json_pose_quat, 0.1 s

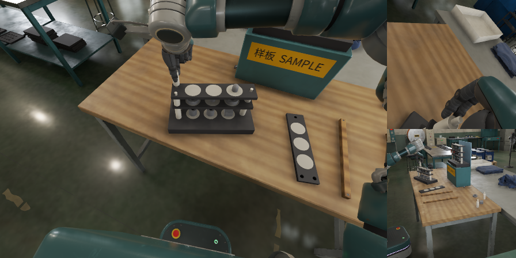R 508 133 189, -1 -1 -100, 97 24 -1, 13, tips 14 31 124, 24 59 125, 5 59 125, -10 43 56, -22 42 50. Base. Camera 123 11 504, 54 9 -84, 17 -99 0
{"arm": {"position": [0.508, 0.133, 0.189], "rotation": [0.001, 0.615, 0.788, -0.006], "gripper": 0.013, "thumb": [0.014, 0.031, 0.124], "index": [0.024, 0.059, 0.125], "middle": [0.005, 0.059, 0.125], "ring": [-0.010, 0.043, 0.056], "little": [-0.022, 0.042, 0.050]}, "base": [0.000, 0.000, 0.000]}

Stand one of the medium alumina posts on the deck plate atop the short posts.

{"arm": {"position": [0.508, 0.133, 0.181], "gripper": 0.000, "thumb": [0.014, 0.041, 0.121], "index": [0.023, 0.057, 0.125], "middle": [0.005, 0.051, 0.121], "little": [-0.021, 0.042, 0.050]}}
